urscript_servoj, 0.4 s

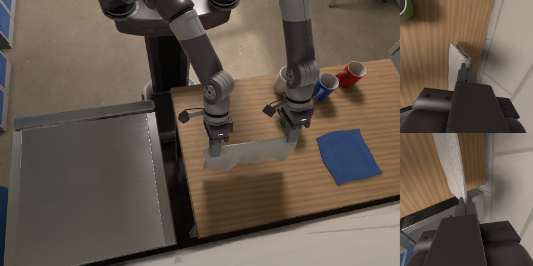R joints -25 59 -12 74 -21 37 -50, 640 31 233, 45 -3 -89, 89 1 45, 6. L joints 8 43 2 82 -1 25 79, 641 274 244, 45 7 -89, 89 -7 45, 3. Torso joints 806. Camera 875 -118 987, -37 14 -92, 20 98 7
servoj([-0.4409, 1.0340, -0.2101, 1.2849, -0.3702, 0.6428, -0.8766]) # right
rq_move(239) # right
servoj([0.1417, 0.7550, 0.0361, 1.4349, -0.0118, 0.4355, 1.3832]) # left
rq_move(247) # left
set_torso([0.806])

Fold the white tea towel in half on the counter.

servoj([-0.4458, 1.0556, -0.2193, 1.2418, -0.3648, 0.7045, -0.8833]) # right
rq_move(247) # right
servoj([0.1224, 0.7630, 0.0311, 1.4192, -0.1265, 0.4639, 1.5079]) # left
rq_move(240) # left
